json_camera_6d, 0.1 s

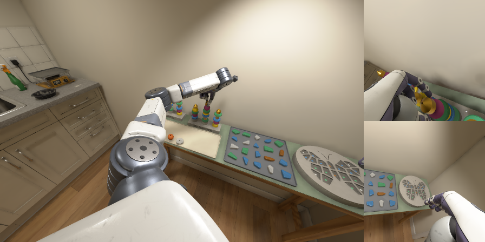R 365 53 224, 0 77 64, 89 -29 35, 96, tips 15 -12 123, 21 106 124, 4 106 125, -13 107 122, -28 104 102. L 163 -118 774, 0 77 64, 44 57 -69, 15, tips 4 -26 125, 27 -66 126, 7 -45 69, -10 -42 62, -22 -40 56. Base. Head 63 40. Camera 608, 0 -77 -64
{"right": {"position": [0.365, 0.053, 0.224], "rotation": [-0.458, -0.569, 0.683, 0.889, -0.293, 0.353], "gripper": 0.096, "thumb": [0.015, -0.012, 0.123], "index": [0.021, 0.106, 0.124], "middle": [0.004, 0.106, 0.125], "ring": [-0.013, 0.107, 0.122], "little": [-0.028, 0.104, 0.102]}, "left": {"position": [0.163, -0.118, 0.774], "rotation": [0.897, -0.282, 0.340, 0.441, 0.572, -0.692], "gripper": 0.015, "thumb": [0.004, -0.026, 0.125], "index": [0.027, -0.066, 0.126], "middle": [0.007, -0.045, 0.069], "ring": [-0.010, -0.042, 0.062], "little": [-0.022, -0.040, 0.056]}, "base": [0.000, 0.000, 0.000], "head": [1.094, 0.694]}

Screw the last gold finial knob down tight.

{"right": {"position": [0.365, 0.053, 0.224], "rotation": [-0.459, -0.568, 0.683, 0.889, -0.293, 0.353], "gripper": 0.096, "thumb": [0.015, -0.012, 0.123], "index": [0.021, 0.106, 0.124], "middle": [0.004, 0.106, 0.125], "ring": [-0.013, 0.107, 0.122], "little": [-0.028, 0.104, 0.102]}, "left": {"position": [0.163, -0.118, 0.774], "rotation": [0.898, -0.281, 0.339, 0.441, 0.572, -0.692], "gripper": 0.020, "thumb": [0.018, -0.023, 0.124], "index": [0.014, -0.067, 0.125], "middle": [0.007, -0.045, 0.069], "ring": [-0.010, -0.042, 0.062], "little": [-0.021, -0.041, 0.055]}, "base": [0.000, 0.000, 0.000], "head": [1.092, 0.693]}
